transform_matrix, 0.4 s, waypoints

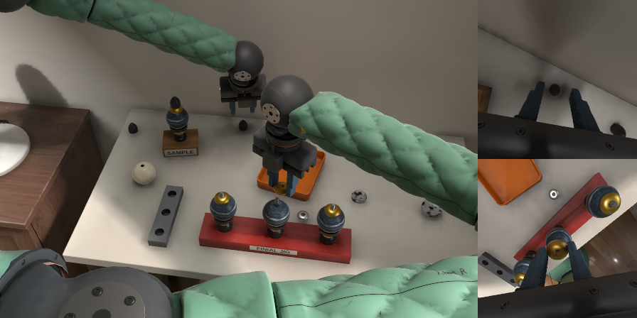R 567 -312 174, 0 0 -100, -41 -91 0, 31. L 890 -138 69, 32 12 -94, 36 -93 0, 39. Base. Camera -78 -430 913, 67 21 -71, 28 -96 -2
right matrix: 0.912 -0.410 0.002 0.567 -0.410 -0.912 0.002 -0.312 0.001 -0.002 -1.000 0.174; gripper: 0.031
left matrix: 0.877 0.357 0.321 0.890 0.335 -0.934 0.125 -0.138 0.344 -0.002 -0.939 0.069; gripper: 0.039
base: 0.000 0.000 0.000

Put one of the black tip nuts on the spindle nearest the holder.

right matrix: 0.912 -0.410 0.002 0.554 -0.410 -0.912 0.001 -0.306 0.001 -0.002 -1.000 0.168; gripper: 0.021
left matrix: 0.882 0.352 0.314 0.890 0.331 -0.936 0.120 -0.139 0.337 -0.002 -0.942 0.070
